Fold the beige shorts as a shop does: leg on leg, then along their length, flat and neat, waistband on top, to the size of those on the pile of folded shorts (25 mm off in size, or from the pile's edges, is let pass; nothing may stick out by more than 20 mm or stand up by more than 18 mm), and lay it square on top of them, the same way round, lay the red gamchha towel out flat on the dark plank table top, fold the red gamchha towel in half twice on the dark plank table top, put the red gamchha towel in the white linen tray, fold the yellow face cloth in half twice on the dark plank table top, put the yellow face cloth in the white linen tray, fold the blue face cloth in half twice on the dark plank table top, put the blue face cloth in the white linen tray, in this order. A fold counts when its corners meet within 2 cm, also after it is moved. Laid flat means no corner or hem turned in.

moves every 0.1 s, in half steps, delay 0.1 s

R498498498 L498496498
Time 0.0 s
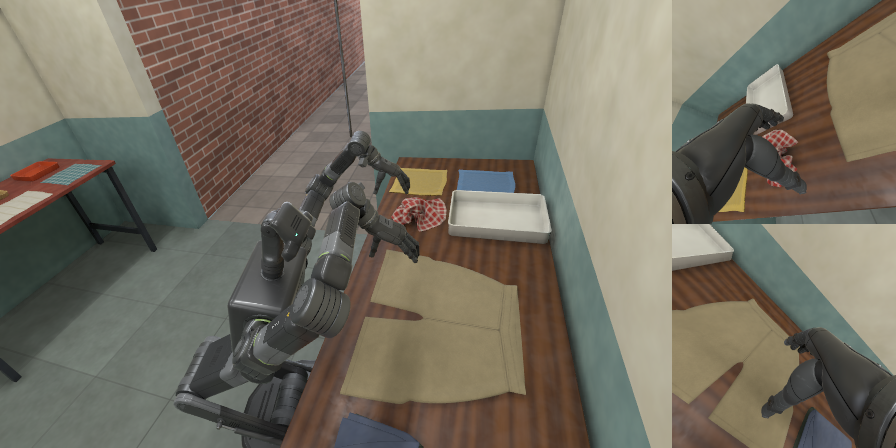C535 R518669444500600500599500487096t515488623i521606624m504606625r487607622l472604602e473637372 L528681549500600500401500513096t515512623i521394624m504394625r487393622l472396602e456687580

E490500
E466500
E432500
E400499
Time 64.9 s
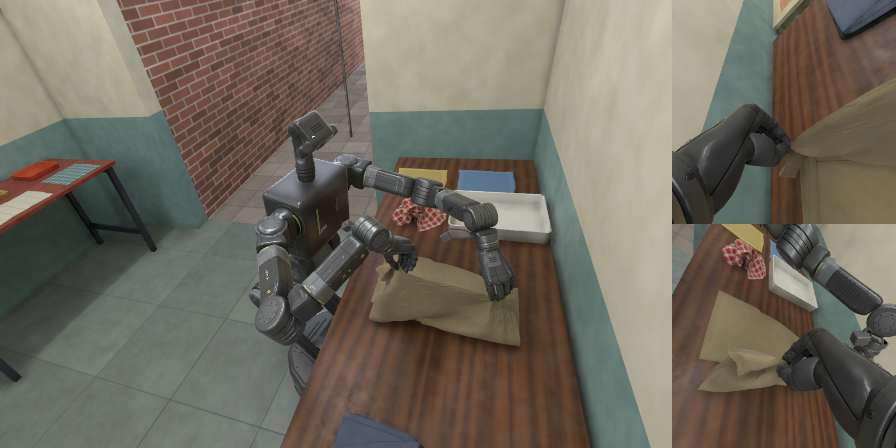C535 R520683445504600496569500572000t516547621i516559625m503554624r488551621l472553609e444668394 L582701427514599500497500600000t515453622i517443626m503447624r488451621l472449609e556671523

R507544529 L507532522
R507550533 L507536526
R506548536 L506534527
R508546538 L506534527
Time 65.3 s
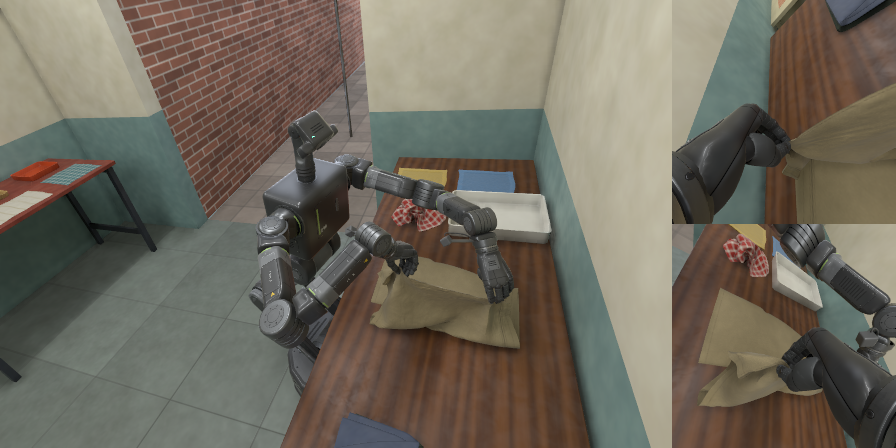C535 R522692450503600496569500572000t516547621i516559625m503554624r488551621l472553609e445672394 L584707431514599500497500600000t515453622i517443626m503447624r488451621l472449609e558675527

R509544537 L506532527e510518527
R510544538 L508532528498500501500
R510542541497500499500 L508530531
R510542546494500502500 L510530534495500503500
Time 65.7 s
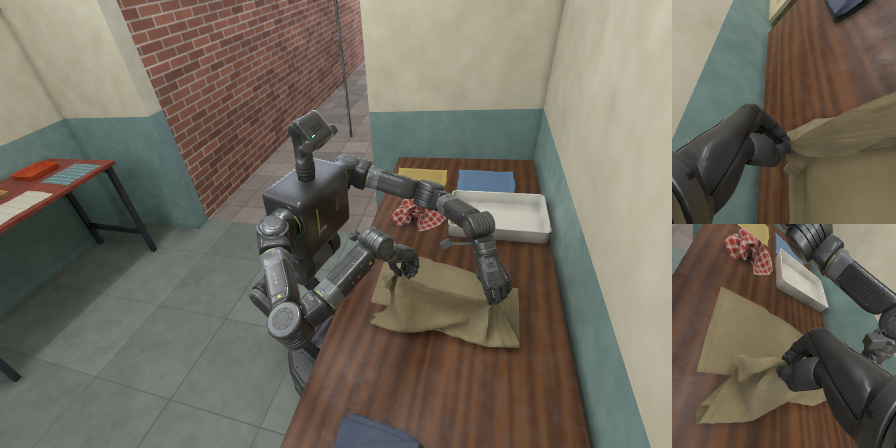C535 R524702457503600496569500572000t516547621i516559625m503554624r488551621l472553609e448676396 L585714436514599500497501600000t515453622i517443626m503447624r488451621l472449609e560680533

R511540547492500503500e543508515 L511526536492500503500
R513538546490498504500 L510528538490500504500
R513536546489498502500 L510528538490500504500
R512536549489498502500 L510524538489500505500
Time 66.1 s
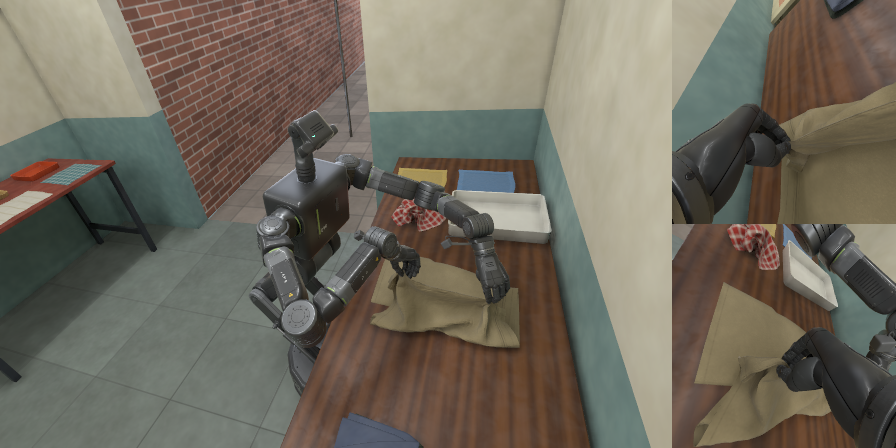C535 R526710466501600491569506572000t516547621i516559625m503554624r488551621l472553609e455679398 L587720442512599495497506600000t515453622i517443626m503447624r488451621l472449609e562686541

R513534551489500502500 L511522536489500505500
R513534551489498502500 L509522537490500504500
R513530551489498502500 L511520536489500502500
R512530552490498504500 L509518537492500503500
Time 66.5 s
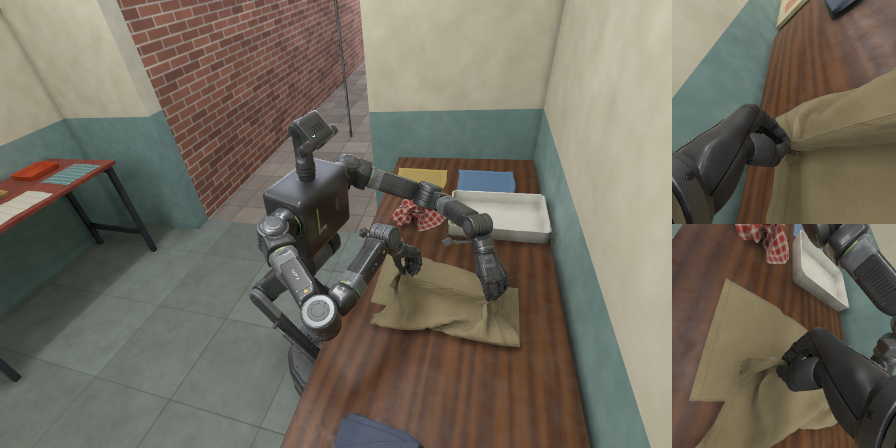C535 R529717475500599484568512572000t516547621i516559625m503554624r488551621l472553609e466681404 L589725449509599488496513599000t515453622i517443626m503447624r488451621l472449609e563692551

R513526554492498503500 L509516537492500503500
R513526554492498503500 L510514538492500503500
R516526554492498503500 L510514538492500503500
R516524554492498503500 L509512537492500503500
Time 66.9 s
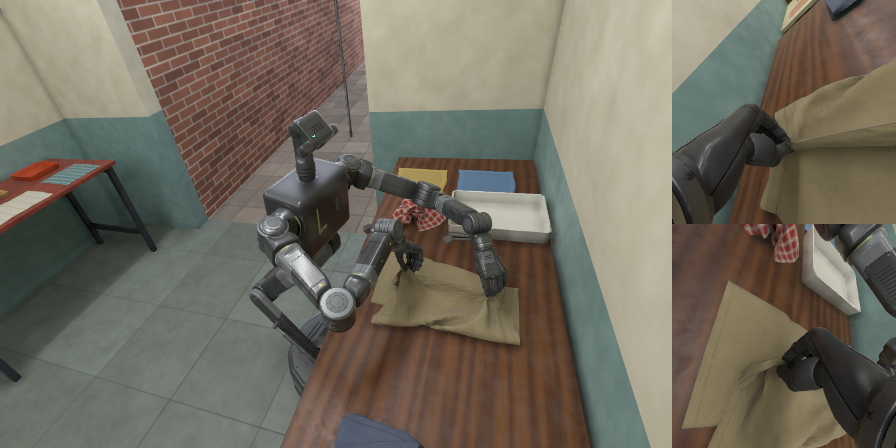C535 R532723485498597478567518572000t516547621i516559625m503554624r488551621l472553609e476683411 L592729456507598482496518598000t515453622i517443626m503447624r488451621l472449609e563696559

R514524555492496503500 L508510535492500503500
R514522555492498503500 L509512537492500503500
R514522555492498503500 L508512535492500503500e497508540
R516520554492498503500 L509510537492500503500
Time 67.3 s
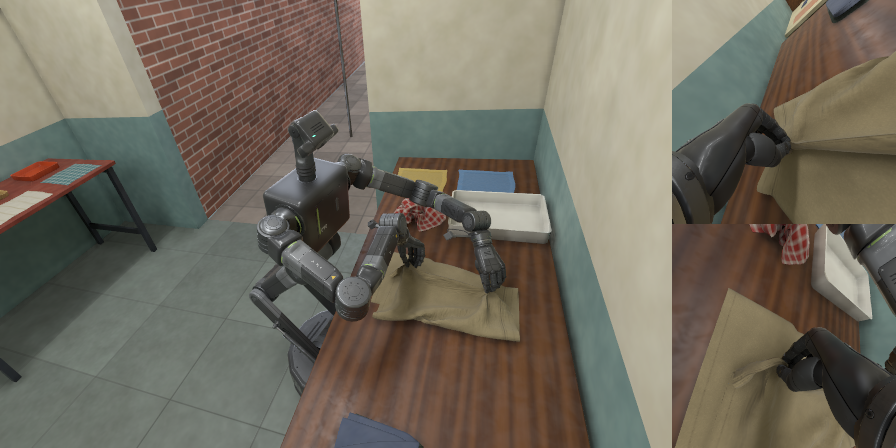C535 R535728496496596472565524572000t516547621i516559625m503554624r488551621l472553609e486685421 L594731463506597477496523597000t515453622i517443626m503447624r488451621l472449609e562699567

R516518554492498503500 L508510535490500504500
R516516554492498503500e538496556 L508508535490500504500
R513516554492498503500e535496556 L507508533492500503500
R512514545494498502500e528496548 L507506529494500502500
